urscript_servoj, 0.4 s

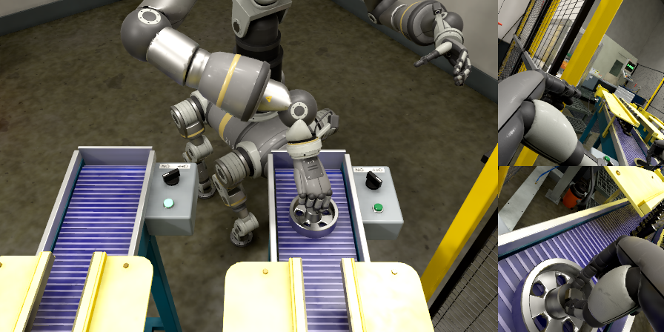R joints 101 57 -104 99 46 -57 75, 666 -298 45, 1 0 -100, 97 -26 1, 5, tips 10 27 104, 15 49 105, 6 38 52, -9 36 47, -18 35 43. L joints 23 30 -8 115 88 -36 23, 582 106 164, 11 -98 -19, -96 -6 -28, 81, tips 13 10 103, 18 -89 104, 3 -89 105, -11 -90 102, -24 -88 86. Torso joints 214. Camera 1050 -711 770, -56 37 -74, 55 83 0
servoj([1.7648, 1.0026, -1.8187, 1.7259, 0.8110, -0.9899, 1.3042]) # right
rq_move(240) # right
set_thumb([0.010, 0.027, 0.104]) # right
set_index([0.015, 0.049, 0.105]) # right
set_middle([0.006, 0.038, 0.052]) # right
set_ring([-0.009, 0.036, 0.047]) # right
set_little([-0.018, 0.035, 0.043]) # right
servoj([0.3957, 0.5270, -0.1319, 2.0037, 1.5304, -0.6225, 0.4023]) # left
rq_move(0) # left
set_thumb([0.013, 0.010, 0.103]) # left
set_index([0.018, -0.089, 0.104]) # left
set_middle([0.003, -0.089, 0.105]) # left
set_ring([-0.011, -0.090, 0.102]) # left
set_little([-0.024, -0.088, 0.086]) # left
set_torso([0.214])

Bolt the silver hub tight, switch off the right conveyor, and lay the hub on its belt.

servoj([1.7552, 0.9980, -1.8244, 1.7158, 0.8115, -0.9785, 1.2986]) # right
rq_move(255) # right
set_thumb([0.022, 0.047, 0.096]) # right
set_index([0.016, 0.032, 0.097]) # right
set_little([-0.018, 0.034, 0.044]) # right
servoj([0.3998, 0.5270, -0.1337, 2.0041, 1.5257, -0.6224, 0.4075]) # left
